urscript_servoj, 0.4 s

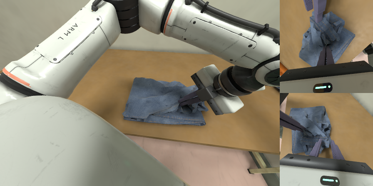R joints 86 27 -78 66 121 -74 -61, 560 -15 880, -8 70 -71, 99 11 0, 40. L joints 114 1 -104 92 102 -98 58, 428 32 871, 19 38 -91, -41 -81 -42, 3. Torso joints 217. Base. Head 35 48. Camera 135 45 1184, 55 38 -74, 57 -82 0
servoj([1.5008, 0.4731, -1.3615, 1.1585, 2.1120, -1.2908, -1.0579]) # right
rq_move(176) # right
servoj([1.9976, 0.0155, -1.8147, 1.6003, 1.7745, -1.7158, 1.0180]) # left
rq_move(249) # left
set_torso([0.217])
set_base([0.000, 0.000, 0.0000])
set_head([0.6113, 0.8368])

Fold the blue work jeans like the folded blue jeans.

servoj([1.5080, 0.4757, -1.3559, 1.1495, 2.1158, -1.3055, -1.0611]) # right
servoj([2.0021, 0.0166, -1.8101, 1.5992, 1.7774, -1.7204, 1.0156]) # left
rq_move(255) # left
set_base([0.000, 0.000, 0.0005])
